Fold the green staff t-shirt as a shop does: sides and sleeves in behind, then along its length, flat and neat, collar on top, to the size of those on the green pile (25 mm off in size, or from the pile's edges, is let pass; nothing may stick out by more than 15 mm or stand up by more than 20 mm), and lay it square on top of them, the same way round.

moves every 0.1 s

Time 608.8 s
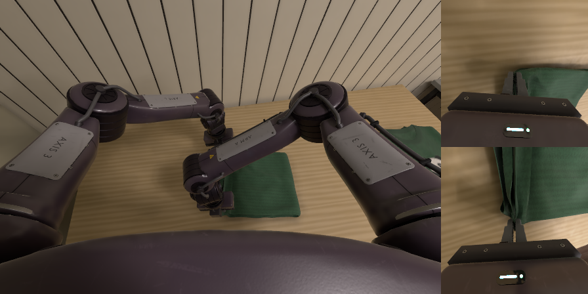C558 R502673289518598500598482499005e548565308 L504673351518598500598482498006e443566308 E500558

R503494499 L502494499500500501500
R501496499500500501500 L502496499500500501500
hold
hold
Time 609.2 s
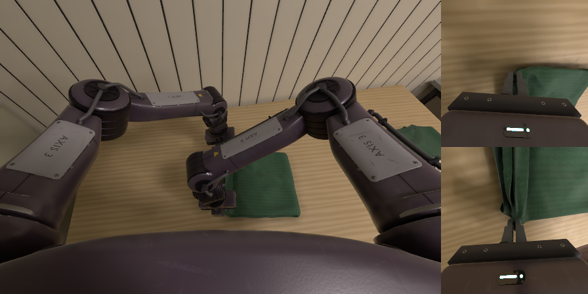C558 R503671290517599500599483499005e550564309 L505671351517599500599483498006e444565309 E500558

L499499499
hold
hold
hold
hold
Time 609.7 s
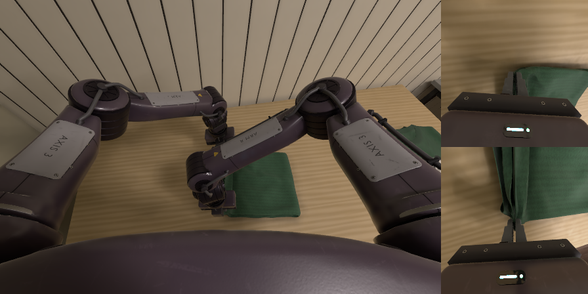C558 R503671290517599500599483499005e550564309 L505671351517599500599483498006e444565309 E500558

R502498499 L501498498
R503497499 L502496498
R504494499500501501500 L504494499500500501500
R505491498 L505492499
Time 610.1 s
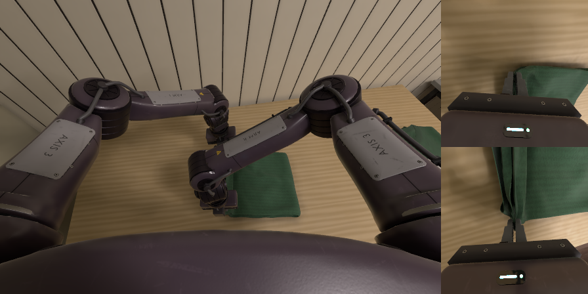C558 R504669289516599500599484498005e552563309 L506670351516599500599484498006e445564309 E500558

R507489498500500501500 L507489499500500501500
R508488498 L508487499500500502500
R509486499500500502500 L509485499
R509484499 L509484498500499502500
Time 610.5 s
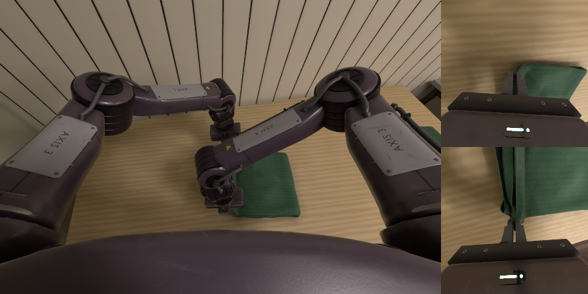C558 R507664289514599500599486499005e557559310 L509664351514599500599486498006e447561309 E500558

R510483499500500502500 L509483498
R510483498 L510483499500500502500
R509483498500500502500 L509483499
R509482499 L509482498500500502500
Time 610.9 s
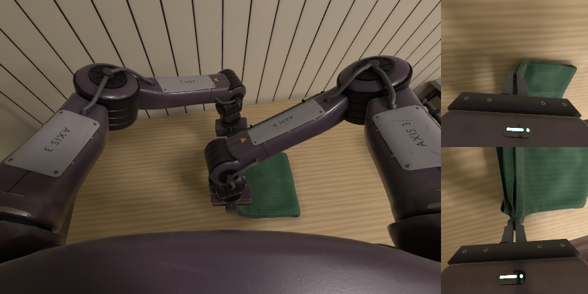C558 R512656289511599500599489499005e564555310 L513657351512599500599488499006e451558309 E500558

R509483499500500501500e513481500 L508482498500500502500
R508483498500500501500e509475499 L507483498e508498499
R506484498499501501500e510479498 L506484499500500501500e511491499
R505485499499501501500 L504486499e511489500
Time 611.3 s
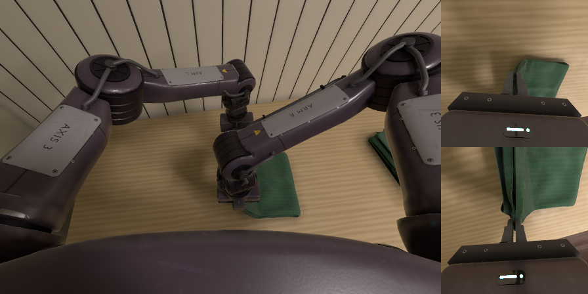C558 R515649289509600499600491498005e569546309 L517650351509600500600491498006e455554309 E500558

R504486498500500501500 L503486499500500501500
R504486499 L503486498500500501500
R504486499500500501500 L503485498500500502500
R503485499500500502500 L502485499
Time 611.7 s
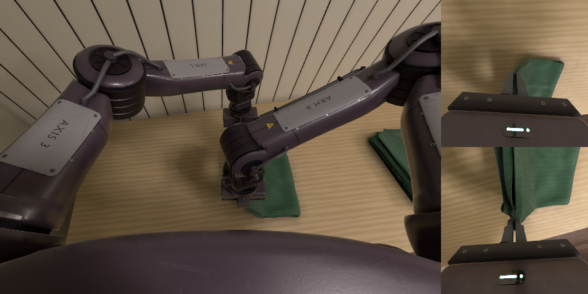C558 R517643289508600499600492498005e573542308 L519644351507600499600493498006e457550309 E500558

R503484498 L502485499
R503484499500500501500e506482495 L502484498500500501500
R503484499e505476495 L501484498
R503484498500500501500e507481494 L501485499501500501500
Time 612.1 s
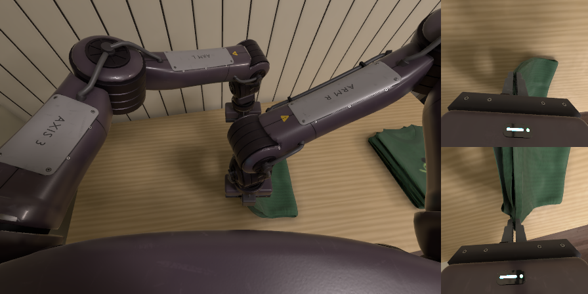C558 R519636289506600500600494498005e576535306 L520638351506600500600494498006e458547309 E500558

R502484498 L501485499
R502485499500500501500 L501485498500500501500
R502486499 L501486499
R502487498 L501487499500500501500
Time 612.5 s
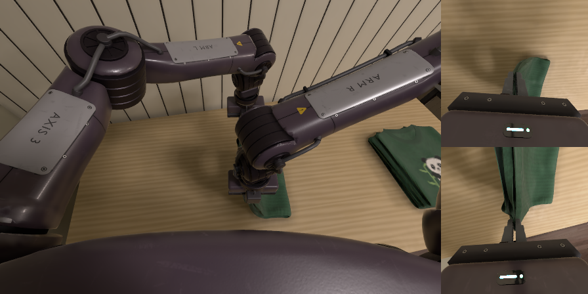C558 R520630289505600500600495499005e580530304 L521632351505600500600495498006e459543309 E500558

R501488499500500501500 L501488498e508489497
R501489499 L501489498e507488497
R501490498 L500491498500500501500
R500492499 L499493499
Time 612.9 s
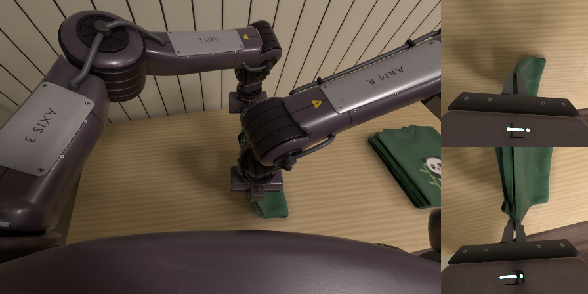C558 R521625289504600500600496499005e583527302 L521627351503600500600497498006e461538308 E500558

R499495499 L498495499
R499497499 L498496499
hold
hold
R499499498 L499499498
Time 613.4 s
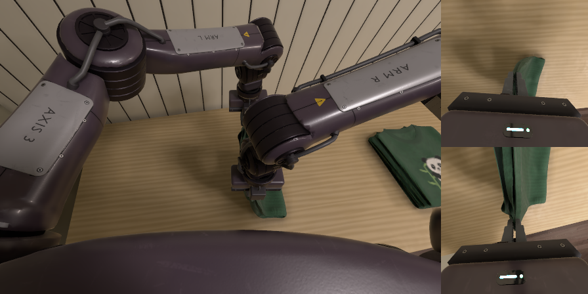C558 R521624289504600500600496499005e584526301 L521626351503600500600497498006e461538307 E500558

hold
hold
hold
R498499499
R497499498 L498499498
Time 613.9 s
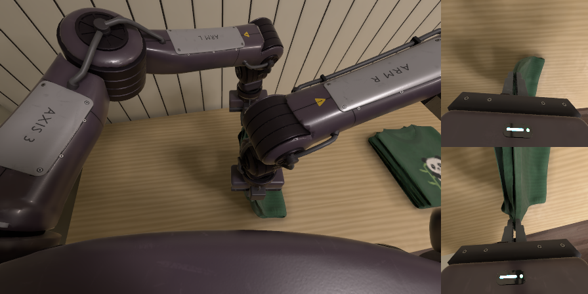C558 R521624289504600500600496499005e584526301 L521626351503600500600497498006e461538307 E500558

R497499498
hold
hold
hold
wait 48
